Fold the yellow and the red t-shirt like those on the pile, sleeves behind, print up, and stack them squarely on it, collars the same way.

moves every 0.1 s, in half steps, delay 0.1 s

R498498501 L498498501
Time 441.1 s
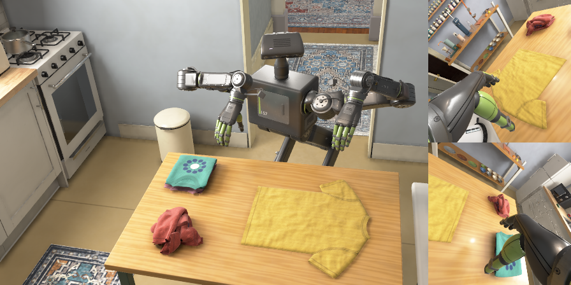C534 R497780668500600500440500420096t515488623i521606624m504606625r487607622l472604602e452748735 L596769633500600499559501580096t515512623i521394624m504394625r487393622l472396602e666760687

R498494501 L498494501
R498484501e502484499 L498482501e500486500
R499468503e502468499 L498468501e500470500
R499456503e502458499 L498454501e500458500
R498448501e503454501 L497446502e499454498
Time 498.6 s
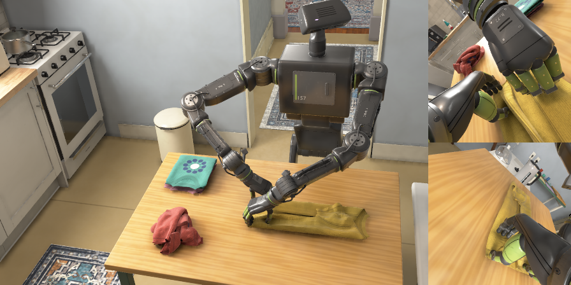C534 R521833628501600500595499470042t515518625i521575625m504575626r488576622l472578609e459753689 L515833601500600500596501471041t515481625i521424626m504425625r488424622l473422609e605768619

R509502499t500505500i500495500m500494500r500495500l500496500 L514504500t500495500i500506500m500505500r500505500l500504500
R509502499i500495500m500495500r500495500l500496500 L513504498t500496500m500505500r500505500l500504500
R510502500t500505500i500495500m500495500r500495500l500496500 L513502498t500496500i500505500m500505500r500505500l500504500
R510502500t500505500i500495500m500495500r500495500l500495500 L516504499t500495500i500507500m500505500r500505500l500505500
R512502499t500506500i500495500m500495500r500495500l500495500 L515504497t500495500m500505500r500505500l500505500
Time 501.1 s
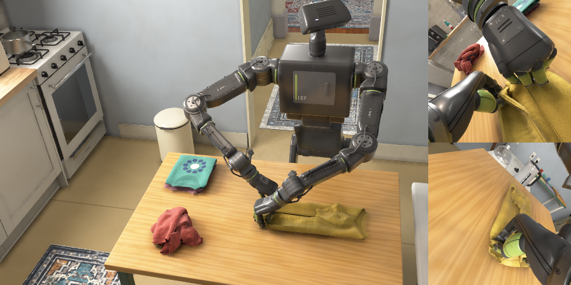C534 R527833626500600500596500470002t513534625i517551625m504551625r488548622l472549610e461753685 L520832599500600500596500471002t515461625i521442626m504446627r488452621l472450610e611768617

R518446498 L519448496
R528432495e498466489 L527432496
R536432492499500503500e504464478 L537430494499500503500
R543438492501498504500e512468468 L543436492501500504500
R553442488502500503500 L551442489503500505500
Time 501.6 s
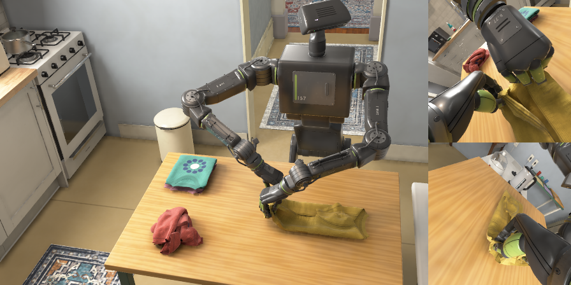C534 R534816625499600500596501471002t513534625i517551625m504551625r488548622l472549610e461745681 L528816597498600500596502471001t515461625i521442625m504446627r488452621l472450610e623761611

R559446487502500503500 L557446488503500505500e559480487
R565452485502500506500 L562452484503500508500e565482489
R568462485502500506500 L565462485503500508500e567486495
R570470486502500506500 L568470485503500508500e564498502
R569474484500500507500 L568472485503500508500e562502506
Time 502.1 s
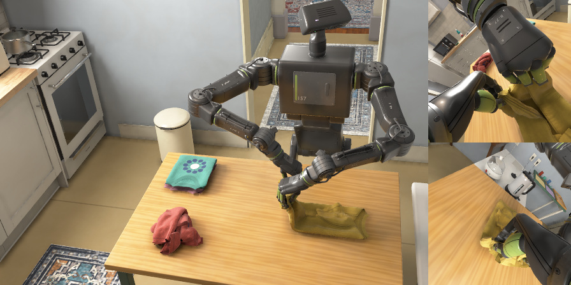C534 R549805621494600502595506471002t513534625i517551625m504551625r488548622l472549610e468739670 L543805593492600502595508471001t515461625i521442625m504446627r488452621l472450610e638757609

R571478483501500509500 L572478485503500508500e564502509
R571482483503500508500 L569482484503500508500e561500512
R560488485502500506500 L559488487502500506500
R543494492501500504500 L542494491
R522496497 L521498498501502502500
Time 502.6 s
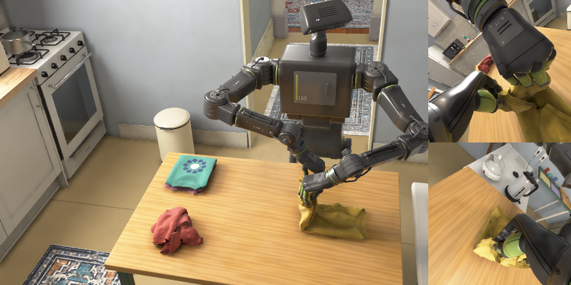C534 R567801616487599504595514471002t513534625i517551625m504551625r488548622l472549610e483734654 L561801589485599504595515472001t515460625i521442626m504446627r488452621l472450610e655757611

L503498501
hold
hold
hold
hold
hold
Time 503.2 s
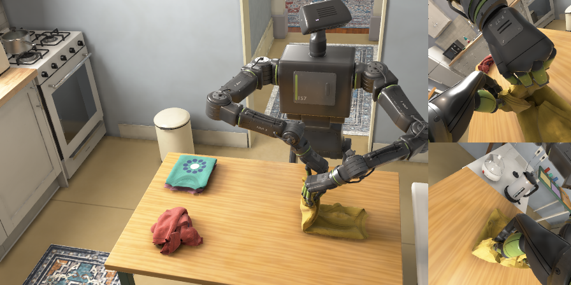C534 R568801616487599504595514471002t513534625i517551625m504551625r488548622l472549610e485734653 L562801588485599505594516471001t515460625i521442626m504446627r488452621l472450610e657758612

hold
hold
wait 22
R516500499501500502500 L514500500
R533504495501500504500 L531504496501498504500
R548510489502500506500 L549510491501498509500
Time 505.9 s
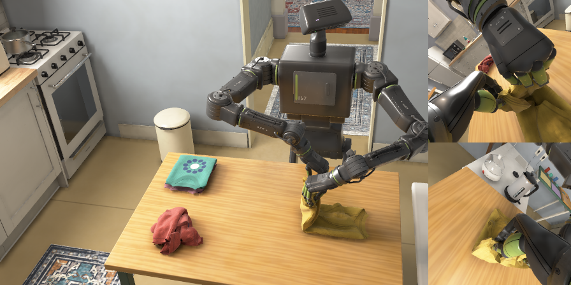C534 R570801616486599504595514471002t513534625i517551625m504551625r488548622l472549610e487734652 L563801588485599505594516471001t515460625i521442626m504446627r488452621l472450610e658758612

R560516485502500506500 L560516485501500509500
R563522486500500507500e573508465 L562522484503500508500
R559526487501500509500e572508468 L559526487504500509500
R554530487502500506500e571512473 L553530488503500508500
R551534489502500506500e567522481 L548532489503500508500e521514517
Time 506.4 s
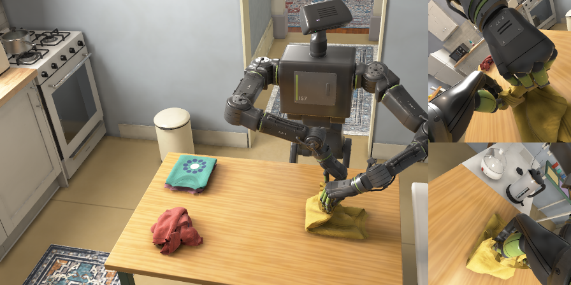C534 R585806611479598506593522472002t513534625i517551625m504551625r488548622l472549610e504736643 L578806584477597507593524472001t515460625i521442626m504446627r488452621l472450610e669763618

R546540490500500507500e563546486 L545540491503500508500e517516518
R545546491500500507500e560566493 L544546490501500509500e508522516
R539554493500500507500e556574501 L538552491500500507500e503526515
R533554495500500507500e552572506 L532552493502500506500e498524511
R523544499501500504500e540562509 L522544497
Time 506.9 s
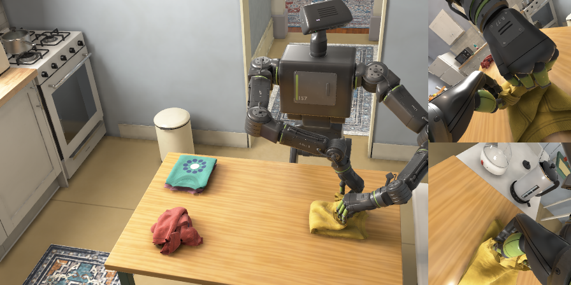C534 R598819608473596508592528472002t513534625i517551625m504551625r488548622l472549610e521749640 L591819581469595509591532472001t515460625i521442626m504446627r488452621l472450610e674768623

R514532500e528548510 L514532500
R506514501498500501500e516524506 L506514501498500501500
hold
R498498501 Lt502476490
L499498503
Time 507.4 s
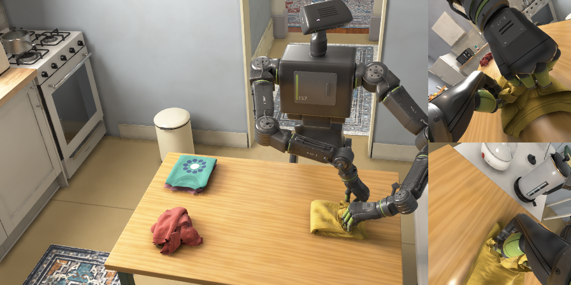C534 R602826608470595509591531472002t513534625i517551625m504551625r488548622l472549610e527759642 L594826580467594510590534472001t515460625i521442626m504446627r488452621l472450610e673771625

hold
hold
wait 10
R506496501499500491500t504523491i503487495m500496498r500501500l500502500 L503494501499500491500t502479491i499511496m501508496r500499501l500499500
R512492499497500485500t503511496i503497499m500505500r499510501l498509501e490520507 L506490501496500483500t501493496i499502498m500499498r499492501l499495500
R513492498496500483500t502495499i503516502m499516501r499519500l499520501 L507488500494500480500t500510499i500491499m500490499r499480502l499483501
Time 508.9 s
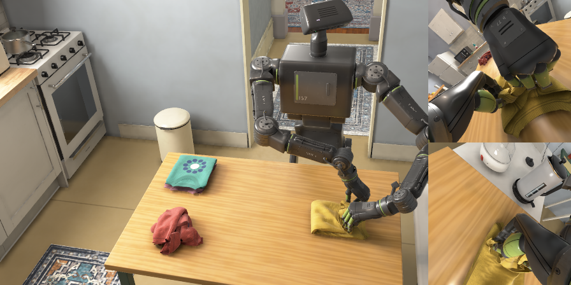C534 R603826607474596508592527472002t514534625i520551626m504552625r487549622l472550610e526759642 L595826580471595509591530472001t515460625i521442626m504445627r488451622l472449610e673770624

R515492497493500483500t500487500i500520500m500519501r500521500l501522500 L507490500494500480500t500518500i500487500m500486499r500479500l500479500
R514492495493500483500t500484500i500520498m500515499l502517499 L507490500494500480500t500520501i500486501m500487499r501484500l501484500
R513494498495500482500t500490500i500511498m500507499r501508499 L510492500494500480500t500512500i500493500m500490499r501493499l501493499
R515496497495500482500i500504500 L512494499494500480500t500504500i500498500m500495500r500497499l501496499
R514496495495500482500 L512496499495500482500
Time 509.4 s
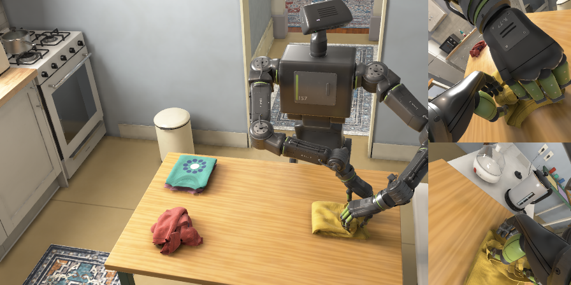C534 R608825605491600503595510471036t515522624i521573625m504572625r487572622l472574610e523764644 L599824579490599503595511471035t515479624i521428625m504429625r488428622l472428610e674765622

R512498497494500485500i500499500 L513498498496500483500t500499500
R513498498495500486500 L513498498495500486500
R515498497495500486500t500501500 L515498497495500486500
R515498497495502486500 L518498498495500486500
R515498497497500488500 L518498498495500486500
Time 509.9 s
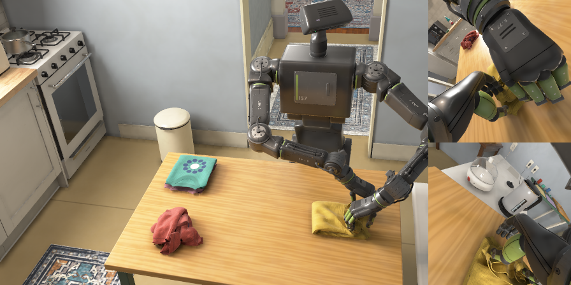C534 R613825603505600498596495471036t515522624i521572625m504572625r488573622l472575610e521769646 L604824577505600498596495471035t515478624i521428625m504428625r487427622l472426609e675761621

R513500498497500488500 L518498498497500488500
R515500497497500492500 L518498498497500492500
R517500496498500497500 L519500496
R519502496 L519502496
R519504496499500498500 L521504495
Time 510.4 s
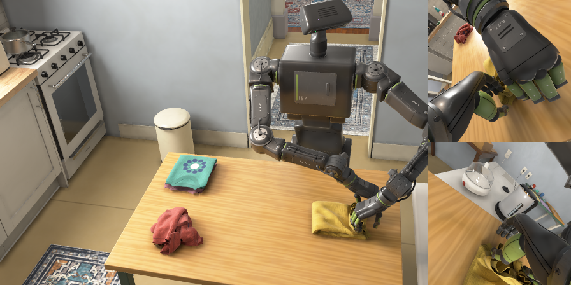C534 R618825602512599496595487471035t515522624i521572625m504572625r488573622l472575610e523772647 L609825575512599496595487471035t515478624i521428625m504428625r487427622l472426609e676760621

R517504496 L519504496501500497500
R515502497499500498500 L519504496
R509500499
L501498502
hold
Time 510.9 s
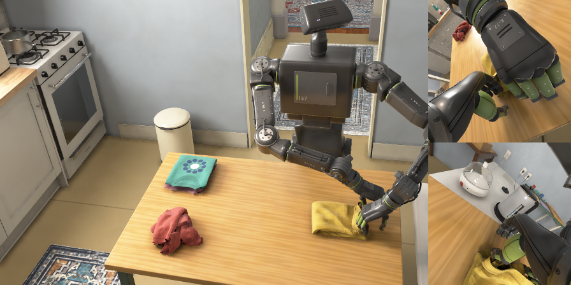C534 R622827600513599496595486471035t515522624i521572625m504572625r488573622l472575610e528772647 L614826574513599497595487471035t515478624i521428625m504428625r487427622l472426609e677760622

hold
hold
hold
R498498504
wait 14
R498484504501500502500t500487500i500512500m500512500r500512500l500512500 L499486503499500503500t500512500i500488500m500488500r500488500l500488500
R498470504501500504500 L499472503501500504500t500513500
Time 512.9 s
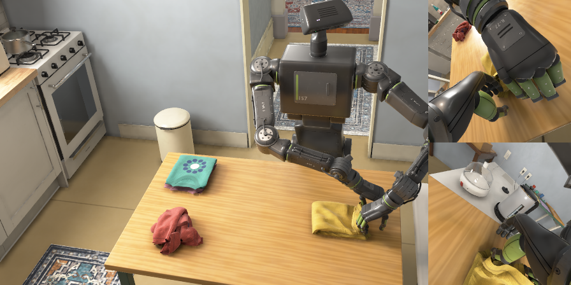C534 R622827600513599496595487471036t515522624i521572625m504572625r488573622l472575610e528773647 L614826574513599496595487471036t515478624i521428625m504427625r487427622l472425609e677760622

R497460502502500506500i500510500m500510500 L497462502502500506500e506484498
R492458503504500509500 L493460505503500508500l500497500
R487464506501500509500 L487468506501500509500
R481476508502500506500e489476491 L481476508502500506500
R471484510502500506500 L472482512503500505500
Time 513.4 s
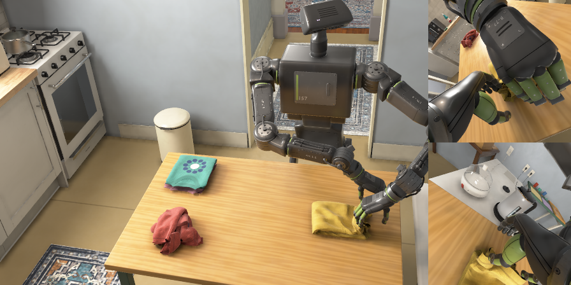C534 R620817601506600498595494471060t515509624i521584625m504584625r488584622l472586610e527766644 L612817575506600498596494471060t515491624i521416625m504416625r487416622l472413609e679757622

R461484514502500506500 L461484514502500506500
R451488517502500506500 L454488517502500506500
R449490518 L450490519501500504500
R454492517502500503500 L454494517501500504500
R464496515502500503500 L463496513
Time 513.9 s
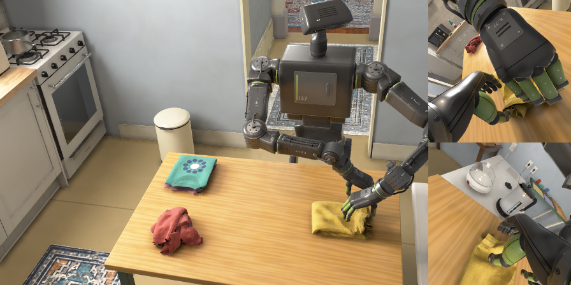C534 R608814605501600499596498471060t515509624i521584625m504584625r488584622l472586610e517763644 L600815578501600499596499471060t515491624i521416625m504416625r487416622l472413609e676758621

R481498508 L481498508
hold
hold
R499498503 L499496503
hold
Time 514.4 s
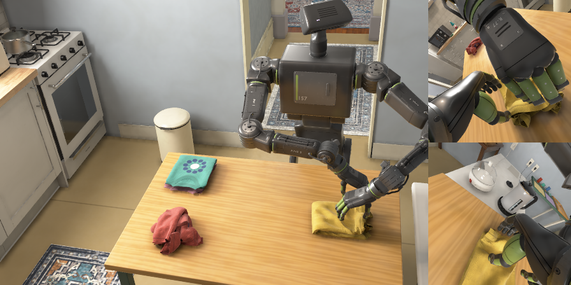C534 R605814606500600500596500471060t515509624i521584625m504584625r488584622l472586610e513763645 L597815580500600500596500471060t515491624i521416625m504416625r487416622l472413609e674759620

hold
R499502503 L499502503
R501520502 L503520501
R504540499 L504540499
R504544499 L503544501e491516501
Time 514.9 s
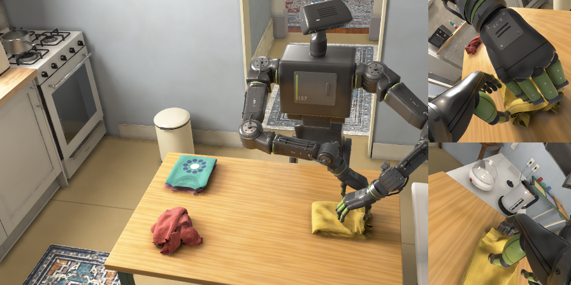C534 R605818606500600500596500471060t515509624i521584625m504584625r488584622l472586610e513764645 L597818579500600500596500471060t515491624i521416625m504416625r487416622l472413609e674760620

R503536501 L504538502e493510500
R501528502 L501528502
R499524503 L499522503
R497518502 L498518504
R498516504 L499516503
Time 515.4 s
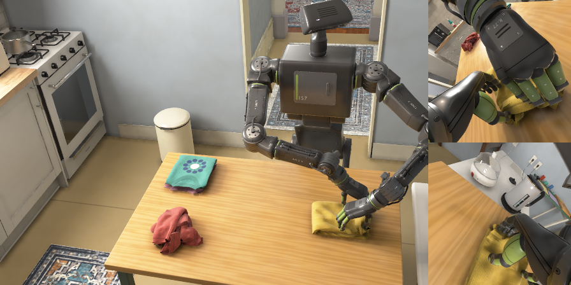C534 R606827605500600500596500471060t515509624i521584625m504584625r488584622l472586610e516769647 L598827579500600500596500471060t515491624i521416625m504416625r487416622l472413609e673763620

R499514503 L499512503
R499510503 L498510501
R498506501 L498508501
R498504501 L499504503
hold
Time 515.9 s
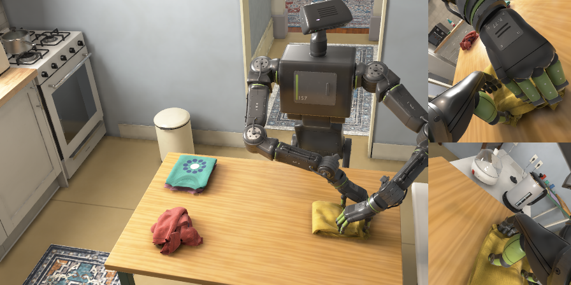C534 R605831605500600500596500471060t515509624i521584625m504584625r488584622l472586610e517771648 L598831579500600500596500471060t515491624i521416625m504415625r487416622l472413609e672765621

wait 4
Lt499499500
hold
Lt499499501
Rt499501501
hold
R499500503 L498500501
R499502503 L498502501i500501500m500501500r500506500l500506500
R499504503i500499500r500494500l500495500 L499504503t501496499i500504500m500502499
R497506502t501505499i500496500m500498500l500494500 L499504503t501491499i500506500m500503499
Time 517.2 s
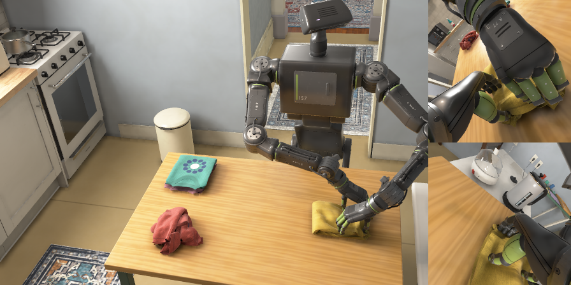C534 R606831605500600500596500471060t515509625i521584625m504584625r488584622l472586610e517771648 L598831579500600500596500471059t515490625i521416625m504415625r487417622l472415609e671765621

R497506502t501509499i500494500m500497500 L499504503t501491499i500506500m500504500r500502500l500502500
R497508502t501510499i500494500m500497500r500498500 L499504503i500505500m500504501r500504500l500503500
R499508503i500495500m500496500r500496500l500497500 L498504501t500498500i500504500m500505500r500505500l500505500
Rt500505500m500496500r500495500l500495500 Lm500505500r500506500l500505500
Rt500503500r500495500 L499502503l500504500
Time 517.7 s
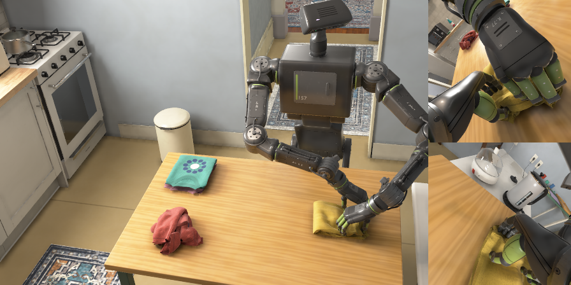C534 R605832605500600500596500471050t515515624i521578625m504581625r488578622l472580610e517772648 L598832579500600500596500471046t516482624i521423625m504420625r487424622l472422609e671766621

Rt500502500i500498500m500497500r500496500l500496500 Li500502500m500503500r500503500l500503500
Lr500502500
Rr500498500 Lm500503500l500502500
Rt500503500i500499500l500499500 Li500502500r500501500
R495506503t501512499i500495500m500497500 L498502504t500491498i500506499m500505499r500501500
R492506506t502522496i500489498m500494499r500499500 L495502503t501480496i500511498m500507499l500501500
R489506505t502530493i500485497m500491498r500498500l500498500 L492502506t502472493i499515497m500510498r500502500l500502500
